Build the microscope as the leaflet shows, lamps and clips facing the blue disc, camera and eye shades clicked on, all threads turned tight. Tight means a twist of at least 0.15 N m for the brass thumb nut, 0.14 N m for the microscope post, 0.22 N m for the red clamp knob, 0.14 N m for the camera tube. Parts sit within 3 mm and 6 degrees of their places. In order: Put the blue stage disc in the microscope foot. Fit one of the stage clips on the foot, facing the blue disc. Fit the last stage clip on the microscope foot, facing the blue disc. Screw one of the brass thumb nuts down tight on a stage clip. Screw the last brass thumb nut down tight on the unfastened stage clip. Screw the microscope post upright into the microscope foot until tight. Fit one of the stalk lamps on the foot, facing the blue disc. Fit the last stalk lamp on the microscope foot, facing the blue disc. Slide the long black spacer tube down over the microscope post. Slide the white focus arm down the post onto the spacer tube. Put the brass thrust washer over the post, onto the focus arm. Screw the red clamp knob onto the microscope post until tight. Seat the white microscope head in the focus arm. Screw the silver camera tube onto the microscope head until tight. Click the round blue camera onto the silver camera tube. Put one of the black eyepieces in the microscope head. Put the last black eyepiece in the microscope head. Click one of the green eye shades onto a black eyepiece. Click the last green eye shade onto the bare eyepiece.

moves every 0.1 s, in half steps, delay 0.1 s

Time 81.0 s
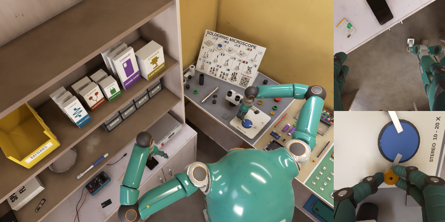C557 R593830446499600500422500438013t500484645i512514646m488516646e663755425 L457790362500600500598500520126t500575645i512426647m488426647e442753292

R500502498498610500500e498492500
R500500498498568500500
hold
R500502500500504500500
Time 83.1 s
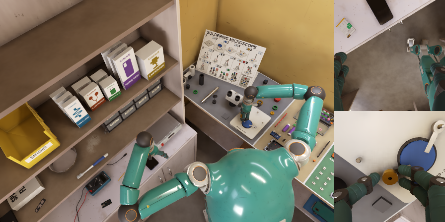C557 R593830446500600500510500401028t500477645i512522646m488522647e663756425 L457790362500600500598500520126t500575645i512426647m488426647e442753292

R498500500502384500500
R498500498502384502500
R500500498502384502500e502498498
R500498500502382500500
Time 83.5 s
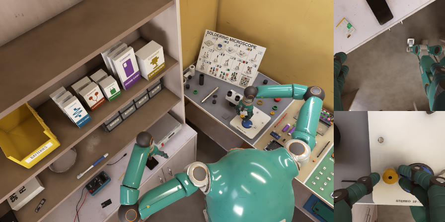C557 R593830446499600500582500443028t500477645i512522646m488522647e663757426 L457790362500600500598500520126t500575645i512426647m488426647e442754292

R500500500502384500500
R500502498502384500500
R500500498502386502500
R502500498502384502500e502500498
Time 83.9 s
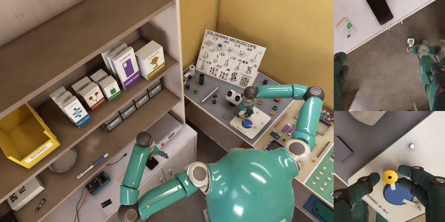C557 R593830446500600500596500527028t500477645i512522646m488522647e663758426 L457790362500600500598500520126t500575645i512426647m488426647e442753292

R502500500502382502500
R500498500502382500500
R500502500502384500500
R502500500502384502500e500502500
